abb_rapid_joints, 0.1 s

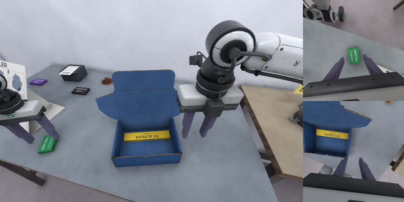R joints 97 38 -82 117 -80 99 -103, 376 -130 961, 1 -1 -100, 6 -100 1, 45. L joints 114 72 -124 101 -85 78 38, 426 421 855, 0 0 -100, -21 98 0, 76. Torso joints 315. Base. Head 0 42. Camera 153 0 1291, 74 0 -67, 0 -100 0
T_ROB_R: MoveAbsJ [96.9,37.9,-82.1,117.0,-80.2,98.7,-103.3], vmax, fine, tool0;
T_ROB_R: g_MoveTo 44.7;
T_ROB_L: MoveAbsJ [113.8,72.4,-123.8,100.9,-84.9,78.3,38.1], vmax, fine, tool0;
T_ROB_L: g_MoveTo 76.0;
Set_torso [315.3];
Set_base [0.0,0.0,0.0];
Set_head [-0.1,42.0];

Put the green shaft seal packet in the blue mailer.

T_ROB_L: MoveAbsJ [109.3,71.8,-124.6,100.0,-86.7,73.1,38.1], vmax, fine, tool0;
